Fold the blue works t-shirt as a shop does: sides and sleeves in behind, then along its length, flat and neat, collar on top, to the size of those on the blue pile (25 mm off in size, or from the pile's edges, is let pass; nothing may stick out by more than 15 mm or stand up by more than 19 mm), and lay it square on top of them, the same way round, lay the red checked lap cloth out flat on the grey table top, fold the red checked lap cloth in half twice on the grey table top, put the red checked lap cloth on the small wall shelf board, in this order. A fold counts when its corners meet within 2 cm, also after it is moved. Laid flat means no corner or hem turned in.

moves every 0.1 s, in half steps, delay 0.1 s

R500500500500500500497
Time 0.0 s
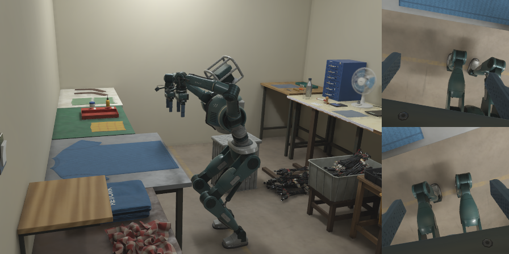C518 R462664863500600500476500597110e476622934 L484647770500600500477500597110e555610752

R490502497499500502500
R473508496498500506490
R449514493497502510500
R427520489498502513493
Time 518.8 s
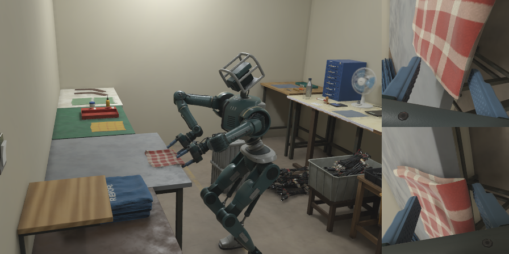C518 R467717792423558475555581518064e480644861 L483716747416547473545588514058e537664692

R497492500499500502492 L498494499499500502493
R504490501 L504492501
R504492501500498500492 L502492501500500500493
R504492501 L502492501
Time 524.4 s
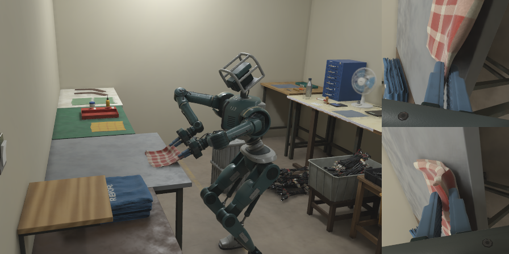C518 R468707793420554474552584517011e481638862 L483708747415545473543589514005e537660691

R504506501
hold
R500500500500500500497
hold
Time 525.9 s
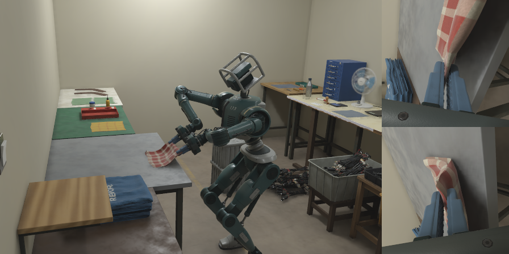C518 R466701792420554474552584517007e482635864 L480701746416547473545588515005e537655690

R480456493 L483458493
R480456493e512468511 L480458493501500498500
R479458495e513468509 L479458495
R480458493 L480458493500500497500
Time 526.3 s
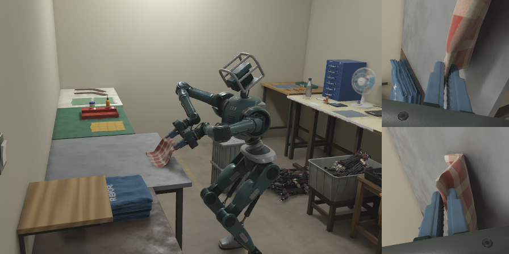C518 R461692790420554474552584517007e484629867 L476692744417549473547587516005e539650688

R480458493500500503500 L480458493501500496500e506466499
R480458493 L480458493
R480456493 L480458493501500498500
R480456493 L480458493501500498500
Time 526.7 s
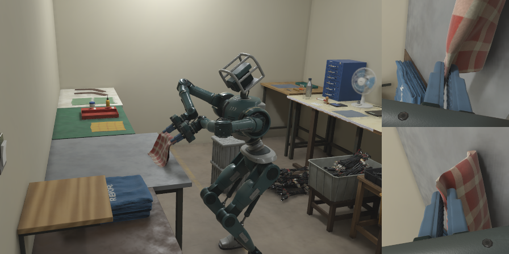C518 R457683789420554474551584517007e486624869 L471683743418551474549586516005e540643688

R483458496 L483456496
R488454496e511474508 L488456496500500497500
R491454499e513472509 L492454497
R491452499e513476509 L492454497
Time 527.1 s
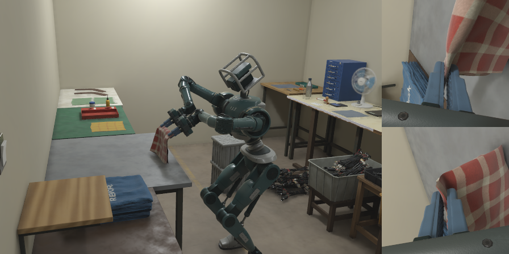C518 R454673788420554474551584517007e489619871 L468673742419553474550585517005e541638688

R492454497e513480509 L492454497
R492454497e514480508 L494454498501500498500
R494452498 L494452498
R494454498 L494454498
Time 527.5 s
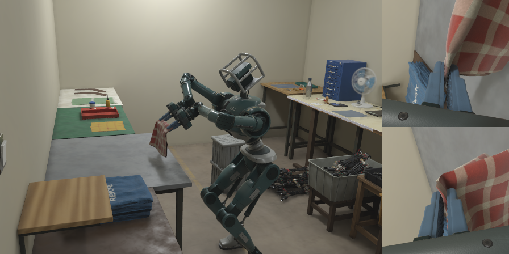C518 R452663787420554474551584517007e492614873 L467663741419553474551585517005e542633688

R494466498 L494464498
R496476499 L496476499
R498488499 L498488499498500499500
R500496500
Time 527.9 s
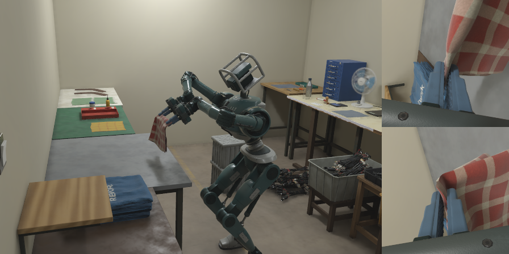C518 R451656787420554474551584517007e494611874 L465656741419553474551585517005e543630688

hold
hold
hold
hold
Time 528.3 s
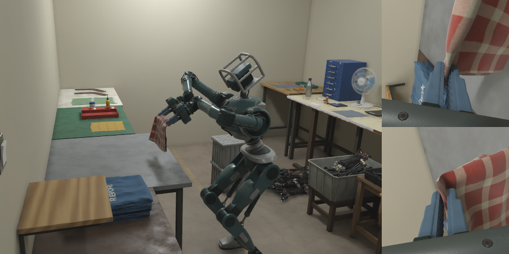C518 R451656787420554474551584517007e494611874 L466655741420554474551584517005e543629689

hold
hold
hold
hold
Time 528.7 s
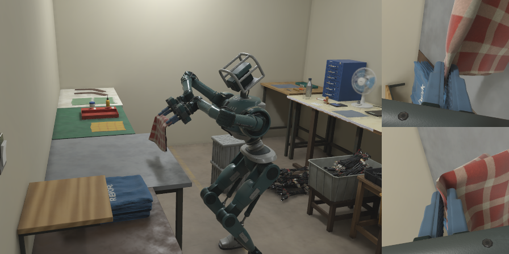C518 R451656787420554474551584517007e494611874 L466656741420554474551584517005e543629689

hold
hold
hold
hold
